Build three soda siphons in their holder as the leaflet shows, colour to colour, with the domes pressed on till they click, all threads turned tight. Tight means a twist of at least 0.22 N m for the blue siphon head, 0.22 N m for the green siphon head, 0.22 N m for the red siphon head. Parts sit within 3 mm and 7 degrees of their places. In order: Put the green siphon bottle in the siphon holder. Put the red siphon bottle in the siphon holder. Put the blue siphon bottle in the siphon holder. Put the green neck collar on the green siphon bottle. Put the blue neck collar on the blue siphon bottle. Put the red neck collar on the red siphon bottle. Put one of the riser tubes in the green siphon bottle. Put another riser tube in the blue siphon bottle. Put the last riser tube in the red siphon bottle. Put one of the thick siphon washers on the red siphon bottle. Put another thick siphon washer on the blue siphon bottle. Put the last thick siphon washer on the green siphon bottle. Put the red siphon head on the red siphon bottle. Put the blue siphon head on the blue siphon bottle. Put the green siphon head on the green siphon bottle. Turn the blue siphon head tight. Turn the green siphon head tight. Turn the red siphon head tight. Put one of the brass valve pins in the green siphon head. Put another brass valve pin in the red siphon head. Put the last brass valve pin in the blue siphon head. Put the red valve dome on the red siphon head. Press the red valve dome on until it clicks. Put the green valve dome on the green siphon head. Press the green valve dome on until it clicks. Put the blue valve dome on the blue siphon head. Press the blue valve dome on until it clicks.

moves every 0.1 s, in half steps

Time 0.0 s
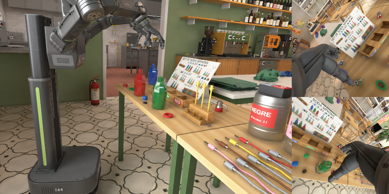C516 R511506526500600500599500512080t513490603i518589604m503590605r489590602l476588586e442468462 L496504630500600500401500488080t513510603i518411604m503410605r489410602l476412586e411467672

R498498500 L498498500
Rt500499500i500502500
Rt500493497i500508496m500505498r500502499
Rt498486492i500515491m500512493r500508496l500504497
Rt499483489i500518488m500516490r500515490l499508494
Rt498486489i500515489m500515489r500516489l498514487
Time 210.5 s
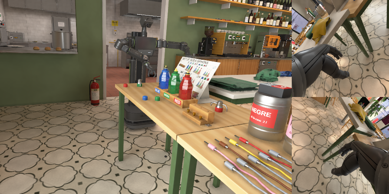C516 R521590770500600500589500454050t512508605i520571605m505571605r492534555l482533550e433512769 L625583799500600500491500600050t513492605i520430605m505429605r492466555l482467550e620509891

hold
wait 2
R498498499
R497498496
hold
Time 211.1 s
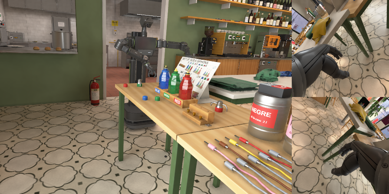C516 R521590770500600500589500454050t512508605i520571605m505571605r492534555l482533550e433512769 L625583800500600500491500600050t513492605i520430605m505429605r492466555l482467550e620509891

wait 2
L497498501
R497502501 L497500501
R497508501e503508499 L497506501e500508496
R499516502 L497514501e500516496
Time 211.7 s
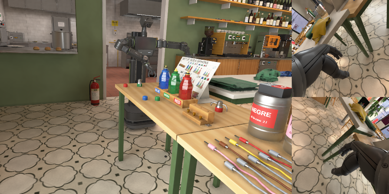C516 R521591770500600500589500454050t512508605i520571605m505571605r492534555l482533550e433513769 L625583799500600500491500600050t513492605i520430605m505429605r492466555l482467550e620509891

R499524502e503524499 L497524501e499526497
R499530502e500532500 L497530501e499534497
R497540501e500540500 L497538501e500538496
R497546501e500546500 L497546501e500544496
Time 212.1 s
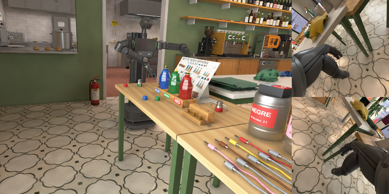C516 R521596770500600500589500454050t512508605i520571605m505571605r492534555l482533550e433518769 L625589799500600500491500600050t513492605i520430605m505429605r492466555l482467550e620514891

R497554501e502552501 L497552501e501548494
R499550502e500548500 L497548501e501546494
R499548502e502548501 L497546501e502546497
R499544502e500544500 L498542499e502546497
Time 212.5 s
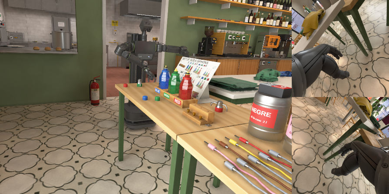C516 R521606770500600500589500454050t512508605i520571605m505571605r492534555l482533550e434527769 L625598799500600500491500600050t513492605i520430605m505429605r492466555l482467550e620523890

R497546501e500548500 L499546502e500546496
R497544501e500546500 L499544502e499546497
R497542501e500542500 L497540501e501544498
R500540500e501542498 L497538501e501544498
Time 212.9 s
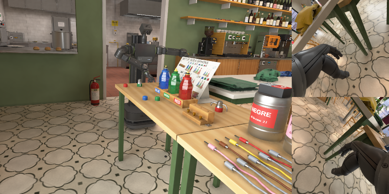C516 R521614770500600500589500454050t512508605i520571605m505571605r492534555l482533550e433535770 L625606799500600500491500600050t513492605i520430605m505429605r492466555l482467550e620531890

R499546502e503548499 L497546501e499548497
R499548502e500548500 L499548502e502548497
R497546501e500548500 L499548502e499548497
R497544501e500546500 L497544501e499546497
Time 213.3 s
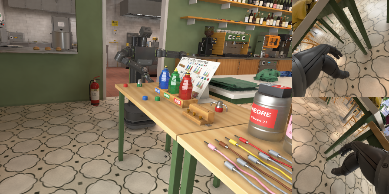C516 R521622770500600500589500454050t512508605i520571605m505571605r492534555l482533550e434544769 L625615799500600500491500600050t513492605i520430605m505429605r492466555l482467550e620539890

R497542501e500542500 L497540501e501544498
R499542502e503542499 L497540501e501544498
R500546500e503548499 L498544499e499548497
R499548502e500550500 L500548500e499548497
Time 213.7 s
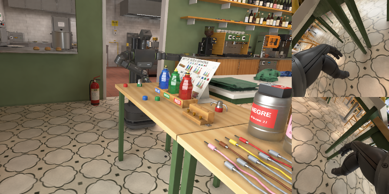C516 R521629770500600500589500454050t512508605i520571605m505571605r492534555l482533550e434552769 L625622799500600500491500600050t513492605i520430605m505429605r492466555l482467550e620547890

R497546501e500546500 L499544502e499544497
R497540501e500542500 L497538501e501540498
R498542499e500542500 L497540501e501544498
R500540500e500542500 L497540501e501544498
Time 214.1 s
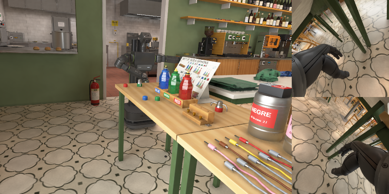C516 R521638770500600500589500454050t512508605i520571605m505571605r492534555l482533550e433560769 L625631799500600500491500600050t513492605i520430605m505429605r492466555l482467550e620555890

R499540502e500540500 L499540502e501542498
R499540502e500542500 L499540502e501542498
R497544501e500544500 L499542502e502544497
R498546499e500548500 L498544499e501548498
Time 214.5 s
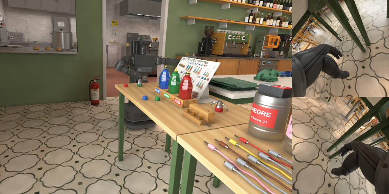C516 R521646770500600500589500454050t512508605i520571605m505571605r492534555l482533550e433568769 L625639800500600500491500600050t513492605i520430605m505429605r492466555l482467550e620563890

R499550502e500550500 L498548499e502550497
R499550502e500550500 L497548501e501552498
R499548502e500548500 L499548502e501550498
R497544501e500546500 L499544502e500548500
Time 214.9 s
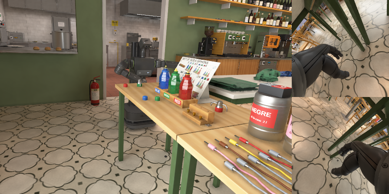C516 R521655770500600500589500454050t512508605i520571605m505571605r492534555l482533550e434576769 L625647799500600500491500600050t513492605i520430605m505429605r492466555l482467550e620572890

R499546502e500548500 L499546502e499548497
R499542502e500544500 L497542501e499544497
R500538500e503540499 L498538499e499540497
R498540499e501540498 L498540499e499540497
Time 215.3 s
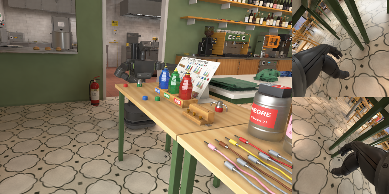C516 R521663770500600500589500454050t512508605i520571605m505571605r492534555l482533550e434584769 L625655799500600500491500600050t513492605i520430605m505429605r492466555l482467550e620580890

R498548499e500548500 L499546502e501548498
R499550502e500550500 L499548502e501550498
R499548502e500548500 L499546502e500550500
R499544502e500544500 L498542499e501546498
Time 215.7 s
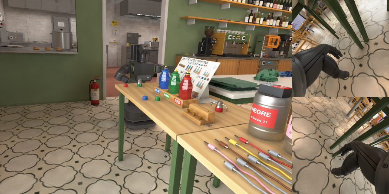C516 R521671770500600500589500454050t512508605i520571605m505571605r492534555l482533550e434593769 L625664800500600500491500600050t513492605i520430605m505429605r492466555l482467550e620588890

R497544501e500544500 L498542499e499544497
R498538499e500540500 L497538501e501540498
R500540500e500542500 L499540502e501542498
R500540500e500544500 L499540502e501544498
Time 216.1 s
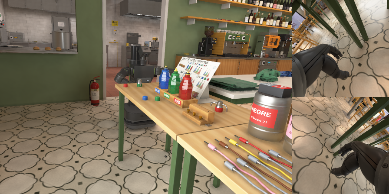C516 R521679770500600500589500454050t512508605i520571605m505571605r492534555l482533550e433600769 L625671799500600500491500600050t513492605i520430605m505429605r492466555l482467550e620596890

R499544502e500546500 L500544500e501546498
R497544501e500544500 L498542499e500546500
R499540502e500540500 L498538499e501544498
R500532500e500534500 L499530502e502540501
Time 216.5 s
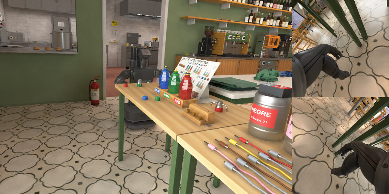C516 R521687770500600500589500454050t512508605i520571605m505571605r492534555l482533550e433608769 L625679799500600500491500600050t513492605i520430605m505429605r492466555l482467550e620604890

R500522500e500528500 L499522502e501532503
R500514500e498518499 L499514502e500520500
Re500508500 Le502510501
hold
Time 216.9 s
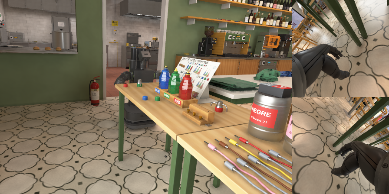C516 R521690770500600500589500454050t512508605i520571605m505571605r492534555l482533550e433612769 L625682799500600500491500600050t513492605i520430605m505429605r492466555l482467550e620608891

hold
R497500501
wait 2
R500502500
R500506500 L498504499
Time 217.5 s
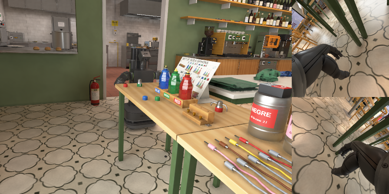C516 R521690770500600500589500454050t512508605i520571605m505571605r492534555l482533550e433612769 L625683799500600500491500600050t513492605i520430605m505429605r492466555l482467550e620609891

R500514500e500516500 L498514499e499514497
R499526502e500528500 L499526502e501528498
R499540502e500540500 L499538502e500542500
R499550502e502548501 L500548500e502546497
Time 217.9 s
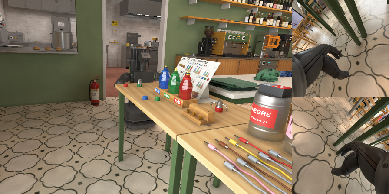C516 R521696770500600500589500454050t512508605i520571605m505571605r492534555l482533550e433616769 L625688799500600500491500600050t513492605i520430605m505429605r492466555l482467550e620613891

R500550500e502550501 L498552499e501544494
R498548499e500548500 L498548499e501542494
R498548499e500548500 L499548502e499546497
R497544501e500544500 L499540502e500544500
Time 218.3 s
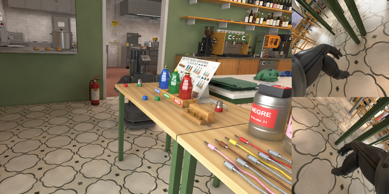C516 R521704770500600500589500454050t512508605i520571605m505571605r492534555l482533550e433625769 L625696799500600500491500600050t513492605i520430605m505429605r492466555l482467550e620621890

R499542502e500542500 L499540502e500542500
R499540502e500542500 L498538499e501540498
R500542500e500544500 L498542499e501544498
R500542500e500544500 L500542500e500546500
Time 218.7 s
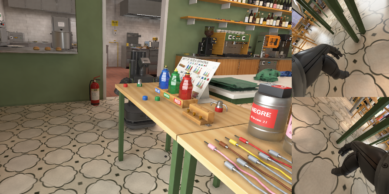C516 R521712770500600500589500454050t512508605i520571605m505571605r492534555l482533550e434633769 L624705799500600500491500600050t513492605i520430605m505429605r492466555l482467550e620628890

R500538500e500540500 L499538502e500542500
R500536500e500538500 L500536500e500538500
R500538500e500538500 L499538502e501538498
R499538502e500540500 L500538500e501540498
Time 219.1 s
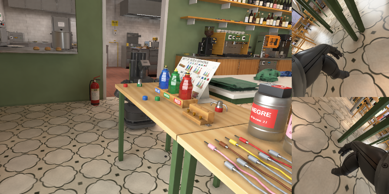C516 R521719770500600500589500454050t512508605i520571605m505571605r492534555l482533550e434640769 L625712800500600500491500600050t513492605i520430605m505429605r492466555l482467550e620636890

R499544502e500544500 L500542500e501542498
R500544500e500544500 L498542499e501544498
R500544500e500544500 L498542499e501544498
R500540500e500542500 L497540501e500544500
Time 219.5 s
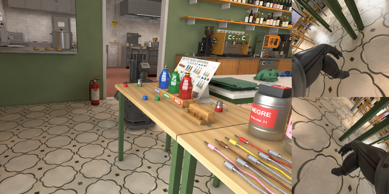C516 R521727770500600500589500454050t512508605i520571605m505571605r492534555l482533550e434648769 L625720799500600500491500600050t513492605i520430605m505429605r492466555l482467550e620643890

R500538500e500540500 L499538502e500542500
R498538499e500538500 L499536502e500538500
R498536499e500536500 L500534500e501538498
R499538502e500540500 L500538500e501540498
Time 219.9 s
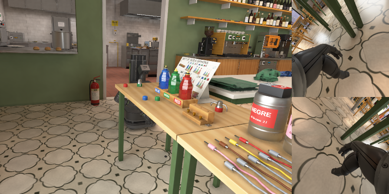C516 R521734770500600500589500454050t512508605i520571605m505571605r492534555l482533550e434655769 L625727799500600500491500600050t513492605i520430605m505429605r492466555l482467550e620650890

R499542502e500544500 L500542500e501542498
R499546502e500546500 L500544500e501546498
R500542500e500544500 L500540500e500546500
R500532500e500536500 L499532502e501542503
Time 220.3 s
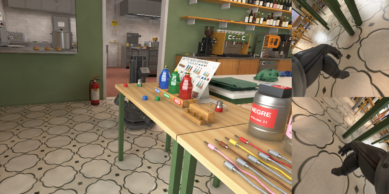C516 R521742770500600500589500454050t512508605i520571605m505571605r492534555l482533550e434663769 L625735800500600500491500600050t513492605i520430605m505429605r492466555l482467550e620658890

R500520500e498524499 L500520500e501530503
hold
L498500499
hold
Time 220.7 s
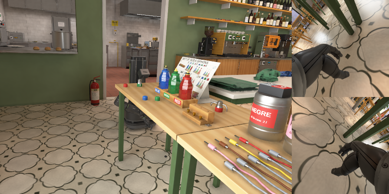C516 R521744770500600500589500454050t512508605i520571605m505571605r492534555l482533550e433666769 L625736799500600500491500600050t513492605i520430605m505429605r492466555l482467550e620662891

hold
hold
B505499500
B515497500
L500500500 B527495501
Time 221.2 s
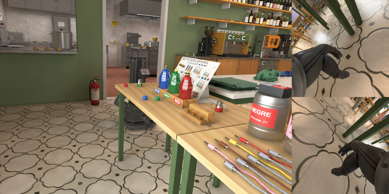C516 R521744767500600500589500454050t512508605i520571605m505571605r492534555l482533550e434666767 L625736797500600500491500600050t513492605i520430605m505429605r492466555l482467550e620662888

B538492501
B547490502
B555489502
B560488502
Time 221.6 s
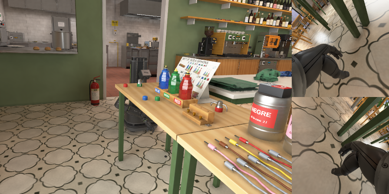C516 R526744748500600500589500455050t512508605i520571605m505571605r492534555l482533550e438666747 L629736778500600500491500600050t513492605i520430605m505429605r492466555l482467550e624662869

B563487501
B562487502
B560487502
B555488502
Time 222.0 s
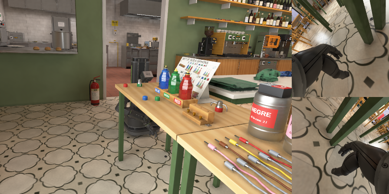C516 R532744721500600500589500455050t512508605i520571605m505571605r492534555l482533550e444666719 L635736751500600500490500600050t513492605i520430605m505429605r492466555l482467550e629662842

B548490501
B538492501
B528494501
B516497501
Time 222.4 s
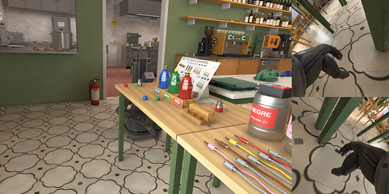C516 R535744703500600500590500456050t512508605i520571605m505571605r492534555l482533550e448666701 L639736734500600500490500599050t513492605i520430605m505429605r492466555l482467550e633662825

hold
hold
hold
hold
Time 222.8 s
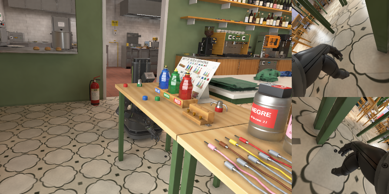C516 R536744702500600500590500456050t512508605i520571605m505571605r492534555l482533550e449666700 L639736733500600500490500599050t513492605i520430605m505429605r492466555l482467550e633662824

hold
hold
R512504491
R527512481
R547520467
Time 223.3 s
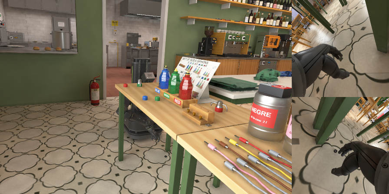C516 R538745700500600500590500456050t512508605i520571605m505571605r492534555l482533550e451666700 L639736733500600500490500599050t513492605i520430605m505429605r492466555l482467550e633662824

R559526458
R565530452500498500500
R569530450e580512502
R569530450e579510507
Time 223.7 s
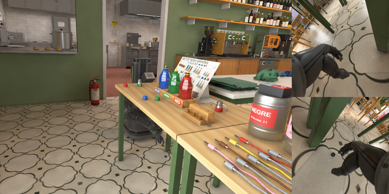C516 R549750692499600501590501457050t512508605i520571605m505571605r492534555l482533550e463668700 L639736733500600500490500599050t513492605i520430605m505429605r492466555l482467550e633662824

R569532450e584512511
R568532451499498497500e583518516
R564534454e576530521
R549536464e557544521
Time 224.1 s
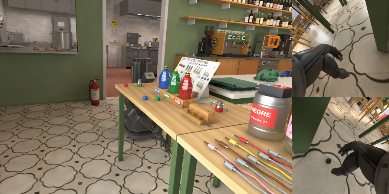C516 R561756684500600501591501458050t512508605i520571605m505571605r492534555l482533550e478671702 L639736733500600500490500599050t513492605i520430605m505429605r492466555l482467550e633662824

R530540476e535554520
R514542487e515556518
R505538496
R500526500
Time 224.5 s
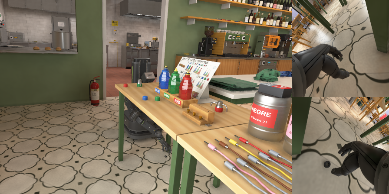C516 R565763681500600501591500458050t512508605i520571605m505571605r492534555l482533550e482680705 L639736733500600500490500599050t513492605i520430605m505429605r492466555l482467550e633662824

R500512500
hold
hold
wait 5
R499498502
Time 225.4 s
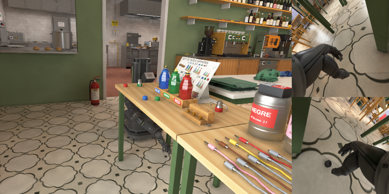C516 R565765681500600500591500458050t512508605i520571605m505571605r492534555l482533550e483681706 L639736733500600500490500599050t513492605i520430605m505429605r492466555l482467550e633662824

hold
hold
hold
R500510507t500505500i500495500m500495500
R501522510498500499500t500506500i500497500m500498500
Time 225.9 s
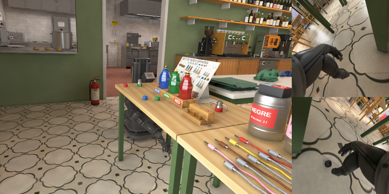C516 R565765681500600500591500458050t512508605i520571605m505570605r492534555l482533550e483681706 L639736733500600500490500599050t513492605i520430605m505429605r492466555l482467550e633662824

R502534513t500503500
R501538510t500502500i500499500m500499500
R500538507t500506499i500496500m500496499r500500499l500500499
R500532504t500501500i500499500m500499500r500501500l500500501
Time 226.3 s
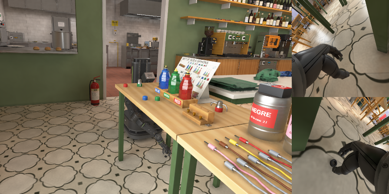C516 R565772683501600500591499458040t513514604i520566605m505567605r492534555l482533549e484686708 L639736733500600500490500599050t513492605i520430605m505429605r492466555l482467550e633662824

R499520502499500502500t500505499i500497500m500498500r500500499l500500499
Rt500497500i500501500m500500501r500500501l500500501
hold
Ri500501500
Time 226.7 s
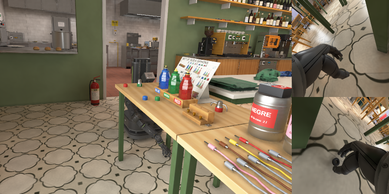C516 R565775683500600499591500458039t512514604i520566605m505566605r492534556l482533550e485688709 L639736733500600500490500599050t513492605i520430605m505429605r492466555l482467550e633662824

hold
R500500500
R500502500
R500506500
R500508500
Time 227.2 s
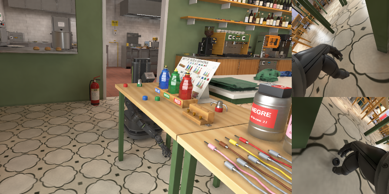C516 R565775683500600500591500457040t512513604i520566605m505566606r492534556l482533550e486689710 L639736733500600500490500599050t513492605i520430605m505429605r492466555l482467550e633662824

R500508500
R500508500e500516507
R500508500e495518509
R497510501e498516508
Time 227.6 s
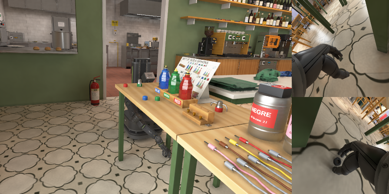C516 R566777683500600499591500458040t512513604i520566605m506565605r492534556l482533550e486691711 L639736733500600500490500599050t513492605i520430605m505429605r492466555l482467550e633662824

R497512501
R499498502
hold
Rt500500501
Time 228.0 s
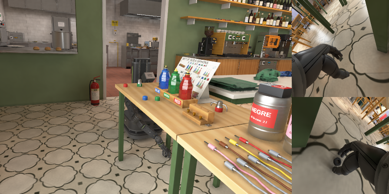C516 R566777683500600499591500458040t512513604i520566605m505565605r492534556l482533550e486691711 L639736733500600500490500599050t513492605i520430605m505429605r492466555l482467550e633662824

Rm500501500
hold
hold
R497500501501500498500t500505499i500496500m500495500
Rt500506499i500495500m500495500
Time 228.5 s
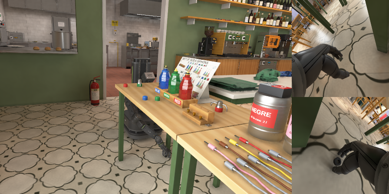C516 R565777683500600500591500457037t513514605i520564605m505564605r492534556l482533550e486691711 L639736733500600500490500599050t513492605i520430605m505429605r492466555l482467550e633662824

R497500501m500495500
Rt500504500i500496500m500495500
Rt500503500i500496500m500495500
Rt500503500i500496500m500495500
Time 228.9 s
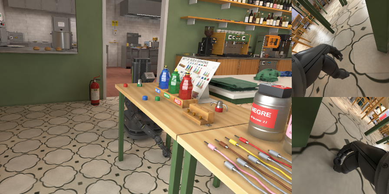C516 R565777683500600500591500457027t513519604i520559605m505559605r492534556l482533550e485691711 L639736733500600500490500599050t513492605i520430605m505429605r492466555l482467550e633662824

Rt500504500i500496500m500495500
Ri500496500m500495500
Rt500504500i500496500m500494500
Rt500504500i500496500m500494499
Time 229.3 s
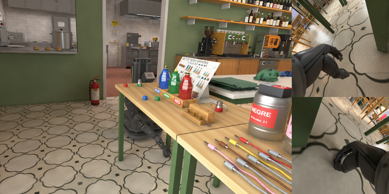C516 R565777683500600500591500458020t512522604i520555605m506555606r492534556l482533550e485691711 L639736733500600500490500599050t513492605i520430605m505429605r492466555l482467550e633662824

Rt500499500i500501500m500494499
R497498501t500501500i500499500m500499500
R497486501t501506499i499497499m500498499r500500499l500500499
R499474502t501511497i499495499m499496498r500500497l500500498
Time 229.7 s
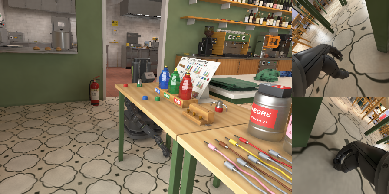C516 R565776683500600500591500458019t513522605i520554605m506554606r492534555l482533550e485691710 L639736733500600500490500599050t513492605i520430605m505429605r492466555l482467550e633662824

R500462500t501511497i499495499m499495498l501500498
R500460500l501500498
R500460500i499494498m500495498r500500498l501501498
R499464502r500500498
